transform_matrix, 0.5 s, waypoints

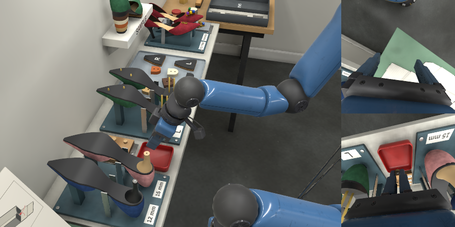R 630 -187 61, 39 -16 -91, 38 93 0, 13. L 530 184 53, 0 0 -100, 0 100 0, 94. Camera 690 477 761, -12 -74 -66, -99 15 1
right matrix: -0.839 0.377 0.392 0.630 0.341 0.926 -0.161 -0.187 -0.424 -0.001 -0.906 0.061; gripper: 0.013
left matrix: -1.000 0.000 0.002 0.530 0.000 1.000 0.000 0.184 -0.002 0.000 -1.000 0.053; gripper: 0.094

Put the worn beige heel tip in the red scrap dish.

right matrix: -0.840 0.377 0.391 0.629 0.341 0.926 -0.161 -0.188 -0.423 -0.002 -0.906 0.035; gripper: 0.000
left matrix: -1.000 0.000 0.000 0.530 0.000 1.000 0.000 0.184 0.000 0.000 -1.000 0.052
